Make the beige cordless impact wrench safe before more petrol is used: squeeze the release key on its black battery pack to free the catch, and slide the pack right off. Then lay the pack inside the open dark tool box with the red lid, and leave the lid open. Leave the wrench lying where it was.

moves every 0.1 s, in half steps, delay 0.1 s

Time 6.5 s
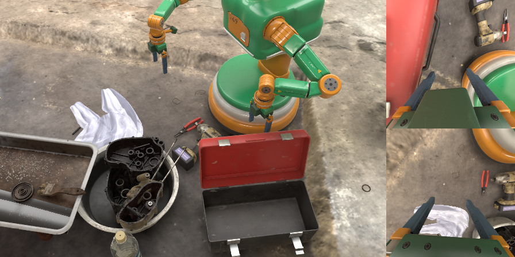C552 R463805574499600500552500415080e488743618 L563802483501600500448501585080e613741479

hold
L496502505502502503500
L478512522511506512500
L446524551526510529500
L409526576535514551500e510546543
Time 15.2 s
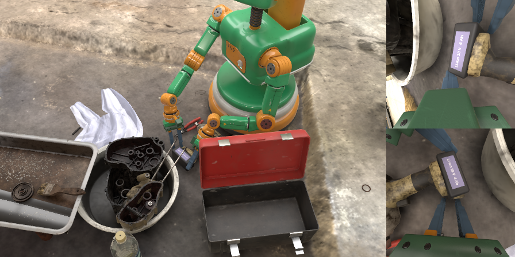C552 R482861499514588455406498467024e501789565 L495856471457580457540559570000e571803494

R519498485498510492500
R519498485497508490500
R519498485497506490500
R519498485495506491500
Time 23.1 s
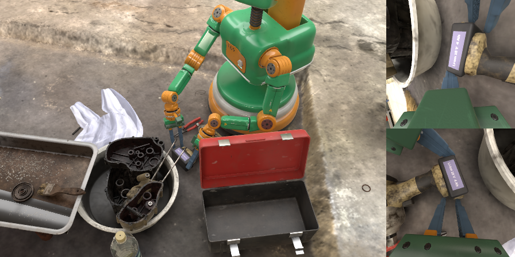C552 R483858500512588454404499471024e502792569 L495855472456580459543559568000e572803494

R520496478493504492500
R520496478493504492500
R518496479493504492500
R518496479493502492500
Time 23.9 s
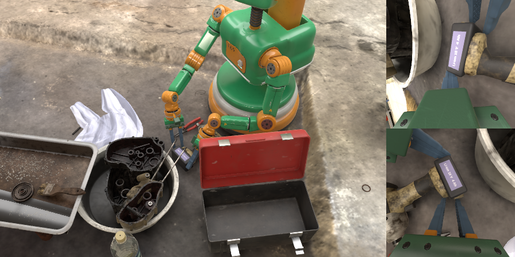C552 R483857500512588455402504480023e502792569 L495855471456580458543559568000e571803494

R520496478492504493500
R517496477492504493500
R517496477
hold
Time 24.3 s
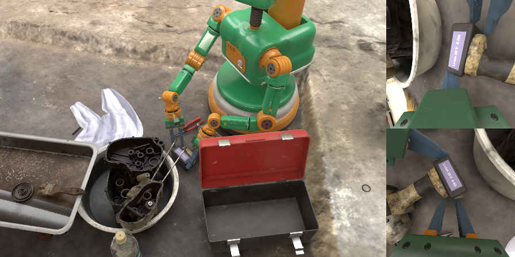C552 R483857499512588455401505484024e502792569 L495855471456580458543559568000e571803494

hold
R518496479493498495500 L488502520
R517496477492500493500
R517496477492502493500
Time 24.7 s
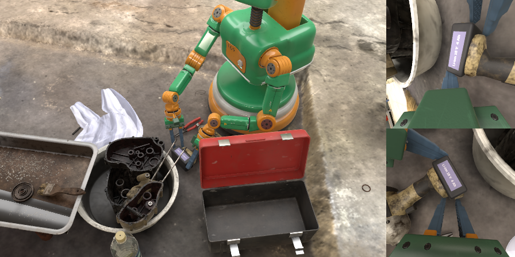C552 R483857499512588455401506486024e502792568 L495855471456580458543559568000e571803494

R500500500500500500500 L500500500500500500500
hold
hold
hold
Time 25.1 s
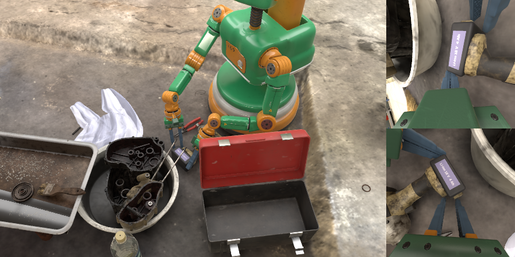C552 R483858500511589456401506487023e502792568 L495855471457580458543559568000e571803494

hold
R507502496494502494500 L489498509504500503500
R503504498493504488500 L480500518504498500500
R492504511494504490500 L469502531505500488500
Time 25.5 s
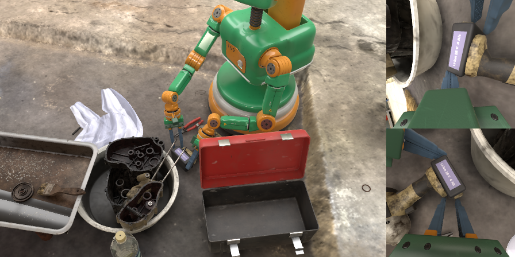C552 R483858500512588454401508488023e502792569 L494855471457580458543559568000e571803494

R479502523 L463506544507504476500
R470500533 L457506554512510468500
R467500539 L454506562516514468500
R463500544 L451506573521520477500
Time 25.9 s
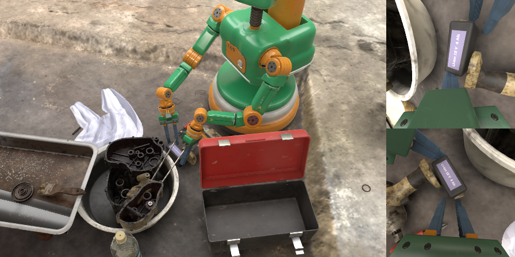C552 R476858506514587452401510490024e500792572 L488856478471588463555547569000e558800497

R459500546 L450506578525524488500
R465500540 L454506574527524499500
R474500531 L464506563525522509500
R484500520 L472504552521518513500
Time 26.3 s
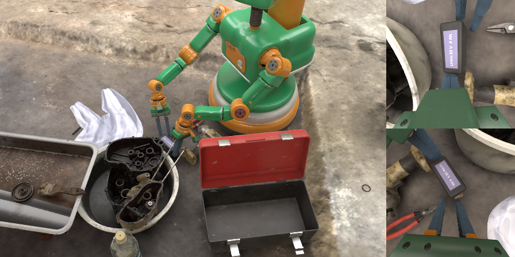C552 R467858517514587452401511490024e496792577 L480857490475595481568531566000e545794501

R489496513 L480500539517512514500
R491492509 L490490524512508509500
R489488513 L500480509
R478474526 L504464507
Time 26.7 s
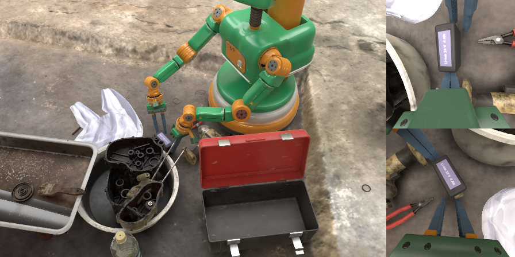C552 R463858521515587452401511490024e494790579 L478857495468594491571530564000e547795501

R465460540 L504450511504500503540
R461448545 L502452520501500502540
R465444540 L499466528501500502540
R474450531 L498482522500500500536
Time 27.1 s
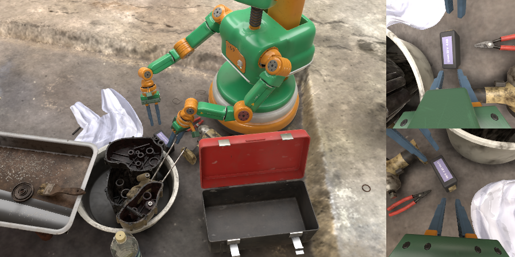C552 R456849529515586452401511489023e490788584 L478848498467594492571530564045e548796499

R483464519 L500492512502500499500
R493482508
hold
hold
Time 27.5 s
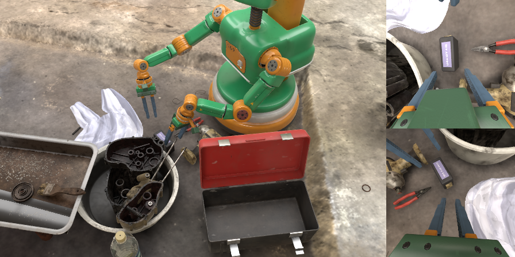C552 R453843532515586452401511489023e488786587 L478846500467594493571529564070e548796500

L490506508499502503500
L479514516498504505500
L470522524498504505500
L465526527498504505500
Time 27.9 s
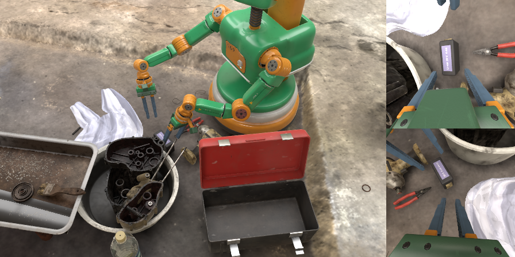C552 R453843532515586452401511489023e488786587 L475848502465594493572531563070e547796501

L464532525500504504500
L464534522500502504500
L471530518
L479520512501500502460
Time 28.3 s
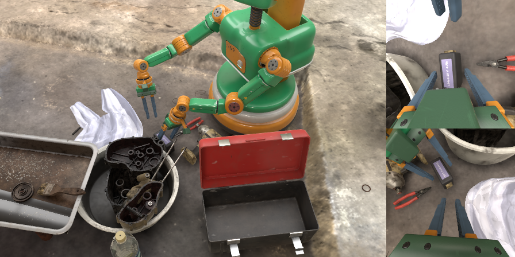C552 R453843532515586452401511489023e488786587 L468855507463593493572533561070e541792507

L490506506
L497496502
hold
L499502498
